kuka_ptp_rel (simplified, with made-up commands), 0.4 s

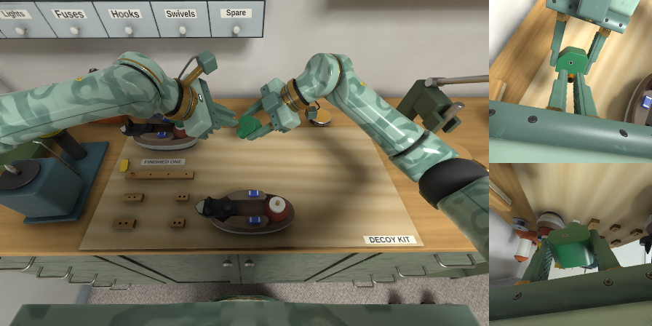R joints 60 25 -51 90 -120 85 89, 519 -12 138, 5 72 -69, -91 -26 -33, 50. L joints 80 42 -78 119 78 -60 18, 489 31 190, 42 -62 -67, -91 -31 -29, 11. Torso joints 364. Base. Head 0 54. Camera 130 0 511, 59 0 -81, 0 -100 0

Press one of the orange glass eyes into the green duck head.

R: PTP_REL {A1 -0.02, A2 0.05, A3 0.02, A4 0.08, A5 0.00, A6 0.00, A7 0.02}
R: GRIP(37.3)
L: PTP_REL {A1 -1.60, A2 -2.73, A3 -0.39, A4 -2.52, A5 -3.31, A6 1.36, A7 -0.45}
L: GRIP(0.3)
